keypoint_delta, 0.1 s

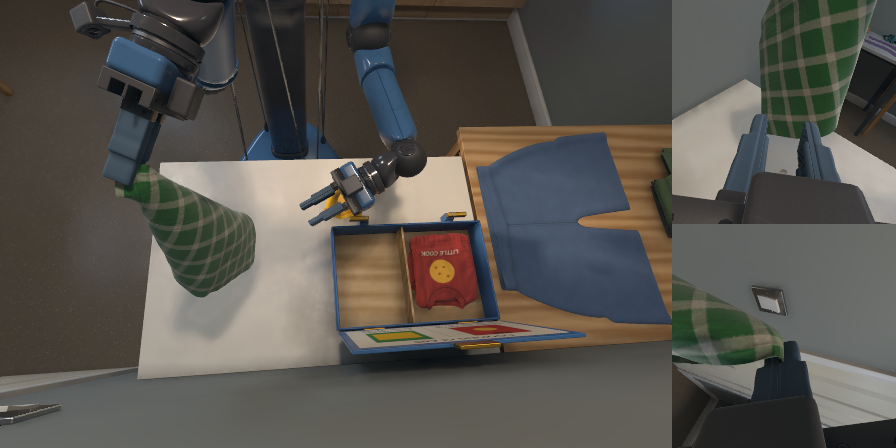R -205 347 170, -37 43 -83, 2 -88 -47, 2. L -4 644 236, -86 23 -46, -49 -11 86, 27. Base. Camera 947, 7 95 31, 100 -7 0

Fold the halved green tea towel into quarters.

R500500500500496498500504502 L503515497498505510494499507 B500500500
